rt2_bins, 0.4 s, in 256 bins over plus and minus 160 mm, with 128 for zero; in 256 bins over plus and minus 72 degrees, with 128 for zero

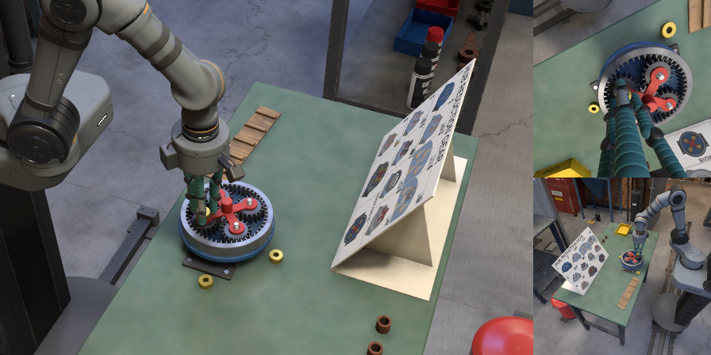R 440 -24 93, 0 0 -100, -30 95 1, 26. Base. Camera 858 -919 1135, -22 68 -70, 94 34 3

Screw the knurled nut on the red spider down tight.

0 128 128 127 128 128 161 174 128 128 128
